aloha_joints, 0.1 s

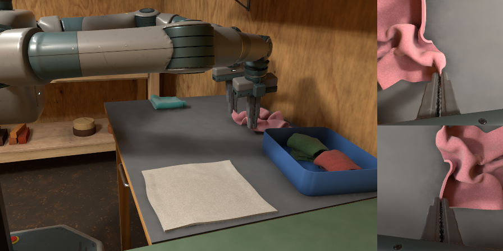R joints 98 26 -102 71 -79 72 -44, 773 -150 840, 14 18 -97, 99 -7 13, 3. L joints 98 5 -103 57 98 -79 -41, 774 8 841, 13 0 -99, -99 5 -13, 4. Torso joints 562. Base. Camera 275 -1039 1203, 28 89 -35, 96 -29 3
[1.711, 0.091, -1.803, 0.999, 1.705, -1.380, -0.723, 0.03, 1.703, 0.460, -1.774, 1.235, -1.378, 1.248, -0.760, 0.02, 0.562, 0.000, 0.000, 0.000]

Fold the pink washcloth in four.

[1.754, 0.192, -1.812, 1.258, 1.665, -1.359, -0.512, 0.00, 1.746, 0.519, -1.799, 1.415, -1.435, 1.248, -0.680, 0.00, 0.562, 0.000, 0.000, 0.000]
